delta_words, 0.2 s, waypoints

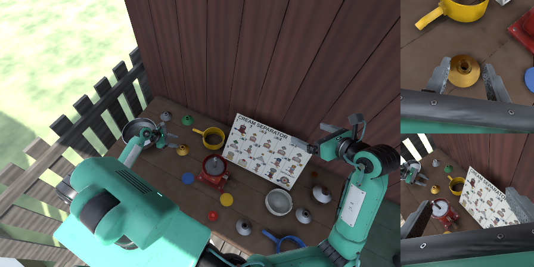R 343 624 385, -36 57 74, 90 0 44, 110. L -161 1117 643, 73 67 13, 18 0 -98, 49. Base. Camera 1227, -2 85 53, 100 2 0

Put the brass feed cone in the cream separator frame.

R right 0 tipaway 0 L right 26 down 55 away 2 tipaway 0 close 6 B500500500
